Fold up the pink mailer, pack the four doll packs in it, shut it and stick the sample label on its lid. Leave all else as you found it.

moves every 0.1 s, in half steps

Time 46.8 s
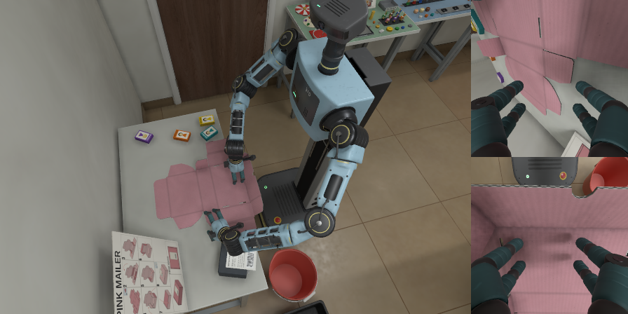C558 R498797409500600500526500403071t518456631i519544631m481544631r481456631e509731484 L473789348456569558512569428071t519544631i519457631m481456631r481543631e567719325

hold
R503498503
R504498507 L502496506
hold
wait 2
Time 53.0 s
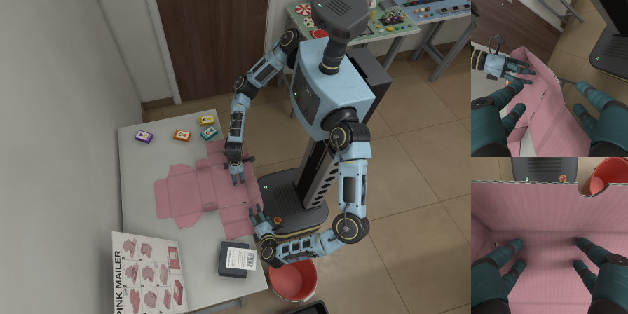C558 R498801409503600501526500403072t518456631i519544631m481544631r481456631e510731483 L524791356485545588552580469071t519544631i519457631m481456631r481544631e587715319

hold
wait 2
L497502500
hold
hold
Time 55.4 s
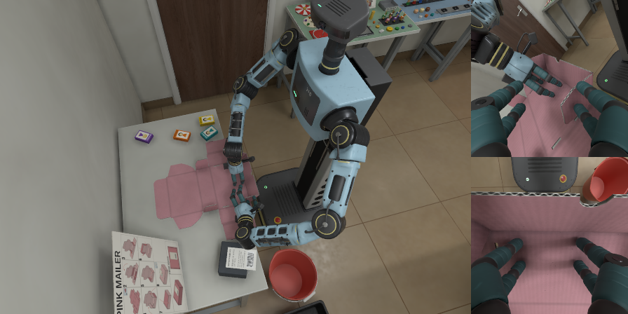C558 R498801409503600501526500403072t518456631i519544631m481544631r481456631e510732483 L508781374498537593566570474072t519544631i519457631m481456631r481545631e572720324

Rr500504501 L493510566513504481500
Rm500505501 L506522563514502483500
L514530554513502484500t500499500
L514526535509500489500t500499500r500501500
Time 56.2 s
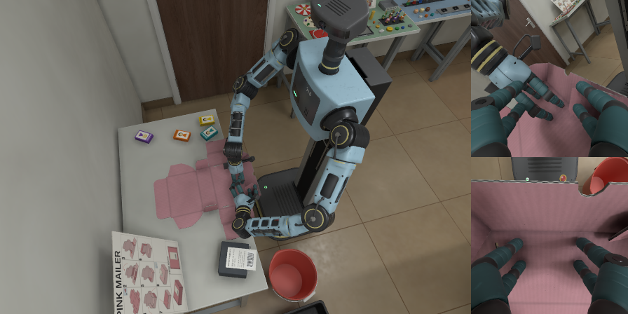C558 R498801409503600501526500403072t518456631i519544631m481544632r481456632e510732483 L508785389506525597576562479071t519544631i519457631m481456631r481543631e567727331

L484470459488500513500
L486470446486498517500
L495478444487496516500e517468470
L503490451489496515500
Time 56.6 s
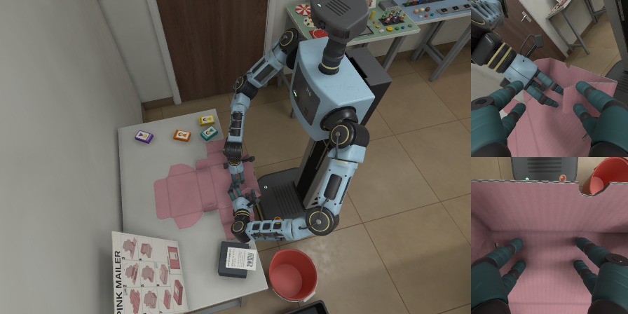C558 R498801409503600501526500403072t518456631i519544631m481544631r481456631e510731483 L506781381502533594570567475071t519544631i519457631m481456631r481544631e570722326

R501510502 L509496455492498512500
R501496502m500504500 L512494456496498508500
R501482502t500493500i500506500m500511500r500496501 L511488454497500505500t500494500i500506500m500506500r500494500
R497480497t500484500i500516500m500522498r500483501 L510472463485504504500t500488500i500512500m500512500r500488500
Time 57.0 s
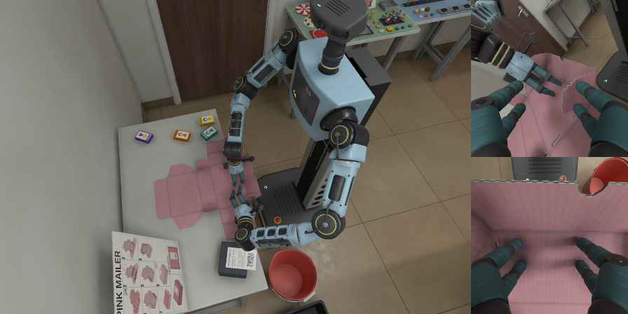C558 R498800409504600501526500403074t518455631i519545631m481548631r481457632e510731483 L507780372498537593566570474069t519543631i519457631m481457631r481543631e573719323

R495484491500502500500m500514499r500483500 L508458475474510506500t500488500i500512500m500512500r500488500
R492494488m500507500r500487499 L501452483465514508500t500488500i500512500m500512500r500488500
R491498486500502503500 L493454482462514508500t500488500i500512500m500512500r500488500
R490500485m500498500 L478466480462514508500t500492500i500508500m500508500r500491500
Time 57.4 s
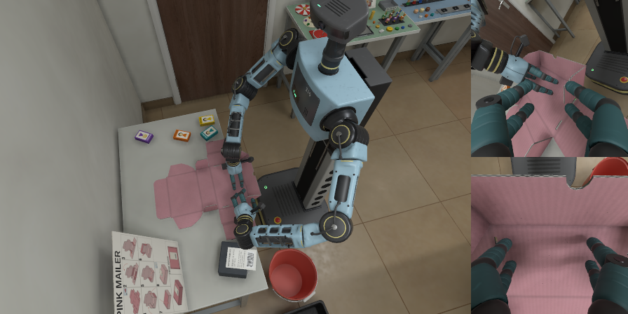C558 R497798407504600501525500403103t518440631i519559631m481562631r481441632e509730481 L508773367502554584561566456040t519527631i519471631m481471631r481529631e576711318

R489500483498500504500 L466478479462514508500t500492498i500513497m500513497r500487497
R489500483m500499500 L459490480462514508500t500497500i500504500m500504500r500495500
R490500485498502504500 L456498482462514508500t500491498i500513496m500513496r500486496
R490500485 L454502486462514508500t500482494i500525489m500526489r500474489e451488510
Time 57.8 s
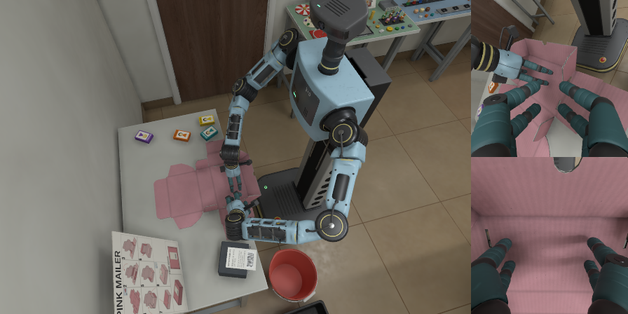C558 R495798404502600501524500403104t518440631i519560631m481560631r481440631e509729477 L501771362506572569553557437022t519519630i519481630m481481630r481519630e570708318

R490500485 L453502488461514510500t500497500i500506499m500506499r500494499
R488500486498502504500 L453504490461514510500t500507503i500491504m500491504r500510504
R491500486 L451506494461514510500r500515505
R495508491 L450508500461514510500m500490503
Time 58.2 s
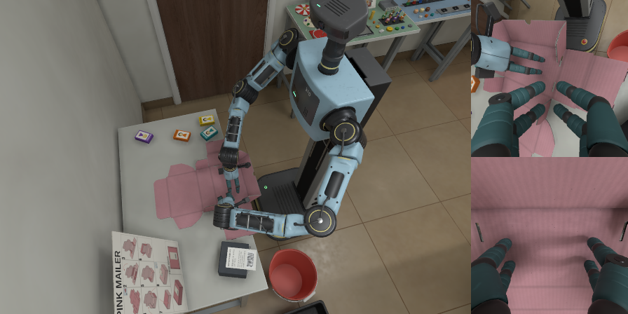C558 R493798401500600501523500403104t518440631i519560631m481560631r481440631e510728474 L493772360507585552545544422014t519517630i519487629m481486629r481514629e562706321

R497518497 L450510506461514510500i500495501
R501526502 L452512509461514510500
R503526503 L453512513461514510500
R503518503 L453512513462514511500
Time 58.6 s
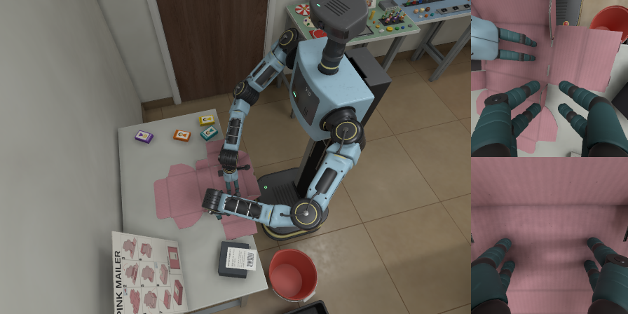C558 R492801400500600500523500403104t518439631i519560631m481560631r481439631e511729472 L483774360506596527534523409025t519520632i519479631m481480631r481521631e552706326

L451514513462514511500
Ri500501500r500501500 L447516511464512510500
L439516512467512507500
Rt501501500 L425520514478508505500
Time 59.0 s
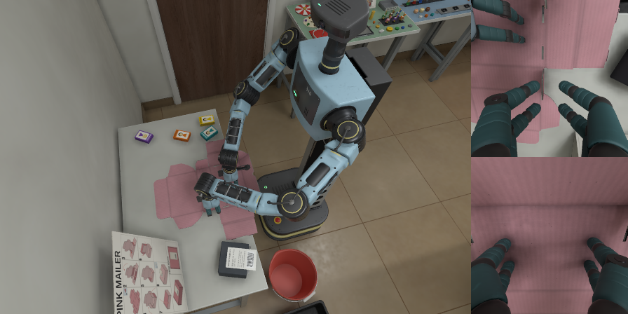C558 R492801400500600500523500403104t518439631i519560631m481560631r481439631e511729472 L474777361502600507526506404025t519520632i519479631m481479631r481521631e542705334

L415524514
L438518510
Rm500501500 L470510507
Rr500502501
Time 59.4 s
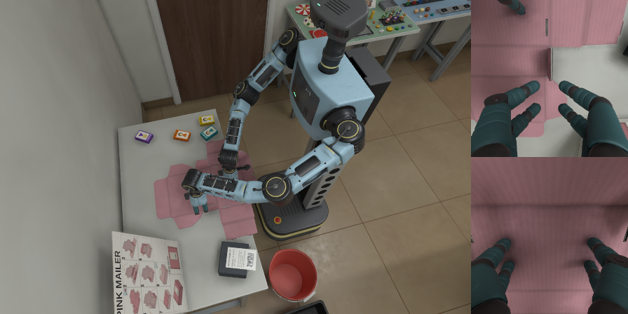C558 R492801400500600500523500403104t519440631i519560631m481560631r481439631e511729472 L461780363501600500523500403025t519520632i519479631m481479631r481521631e533706346

Ri500501500 L500500500
hold
Ri500502500
hold
Rr500503501 L502508499
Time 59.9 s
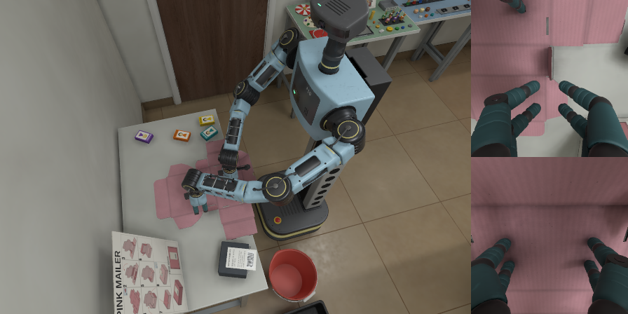C558 R492801400500600500523500403105t519440631i519560631m481560631r481439631e511729472 L461780363500600500523500403025t519520632i519479631m481479631r481521631e533706346

Rt500501501 L502522496
L502534496t500495499i500505500m500505500r500496500
L502540496
L502542499i500505500r500496500
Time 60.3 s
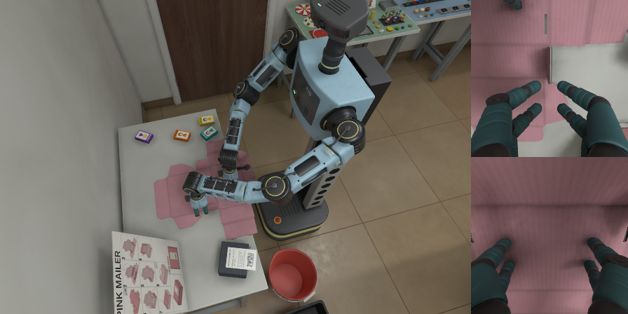C558 R492801400500600500523500403105t519440631i519560631m481560631r481439631e511729472 L461785363500600500523500403021t519518631i519481631m481481631r481520631e533709348

L500540500t500499500i500501500m500501500r500499500
L500532500t500494498i500509497m500509497r500491497
L501518502t500499500i500501500m500501500r500498500
Lt500496498i500509497m500508497r500492497
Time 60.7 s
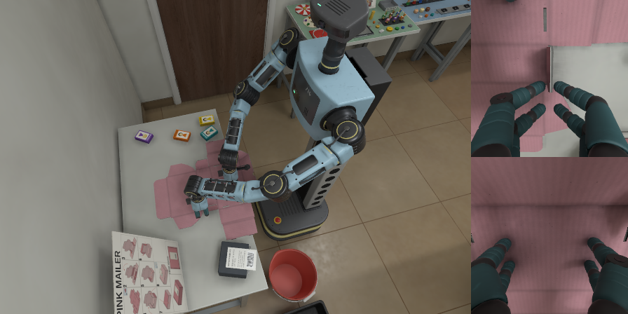C558 R492801400500600500523500403105t518440631i519560631m481560631r481439631e511729472 L461792363500600500523500403009t519513630i519488630m481488630r481513630e533711351

Lt500502501i500497501m500497501r500502501
Rt501501501r500503501 Lt500498501i500502501m500502501r500498501
Li500501502
L500500500t500497501m500503501r500498501
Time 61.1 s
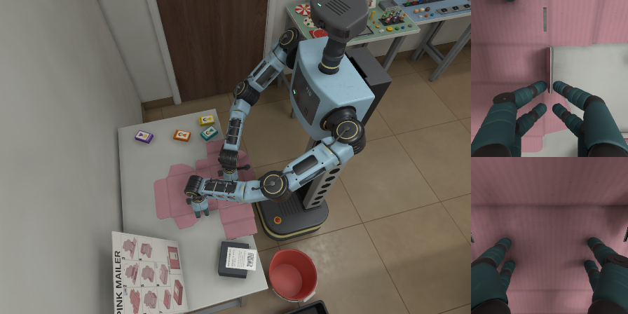C558 R492801400500600500523500403104t519440632i519560631m481560631r481440631e511728472 L462792363500600500523500403006t519512631i519489631m481489631r481512630e533711351

Rm500500499 Lt500496500i500504500m500504500r500497500
Lt500495500i500505500m500504500r500496500
Lt500495500i500505500m500505500r500496500
Rt500501500 Lt500501500i500501500m500504500r500496500
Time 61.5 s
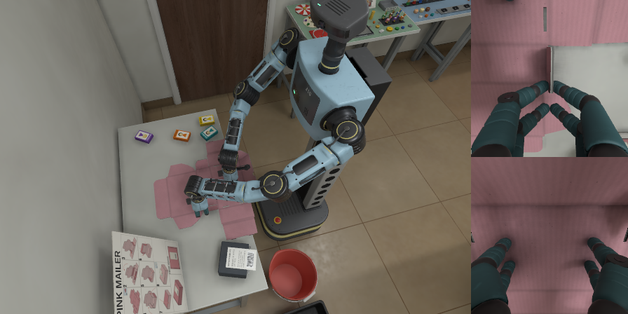C558 R492801400500600500523500403104t519440632i519560631m481560630r481440631e511728472 L461792363500600500523500403000t519508632i519492632m481493631r481508631e533711351

Li500500499r500496500
Rm500500501 Lt500493497i500510496m500507497r500493497
Lt500481490i500526485m500524485r500477486
Ri500502499 Lt500472483i500538471m500536471r500465472
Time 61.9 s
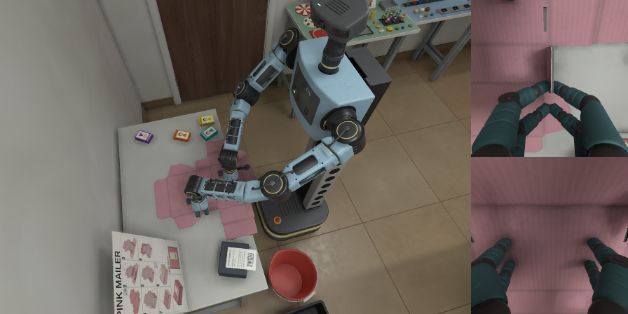C558 R492801400500600500523500403105t519440631i519560631m481560631r481440631e511728472 L461792363500600500523500403000t519507630i519494631m481495630r481506630e533711351

Lt500471480i500541465m500538466r500462468
Lt500472481m500538467
hold
Ri500502500 L506494500m500537468
L515484503e509490474
